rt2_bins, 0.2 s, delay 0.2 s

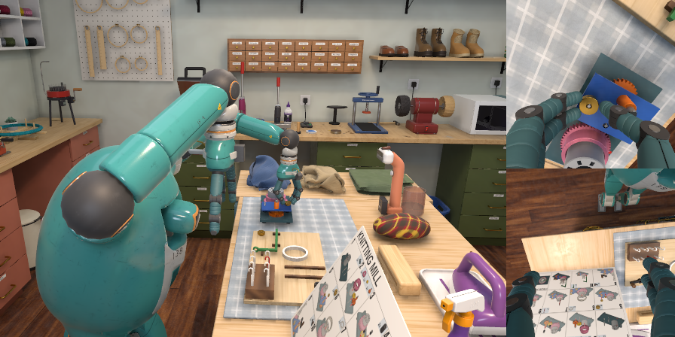R 307 -257 1218, 0 0 -100, 0 100 0, 126, tips 0 -75 146, 12 74 147, -12 74 147. L 436 442 962, 1 0 -100, -87 -49 0, 21, tips 0 20 145, 12 -19 146, -12 -19 146. Base. Camera 435 -989 1540, -9 95 -30, 100 9 1

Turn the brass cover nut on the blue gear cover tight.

0 128 128 128 128 128 128 0 128 128 128 128 128 128 128 128 128 128 128 129 127 129 212 204 128 128 128 128 126 128 128 127 128 128 128 128
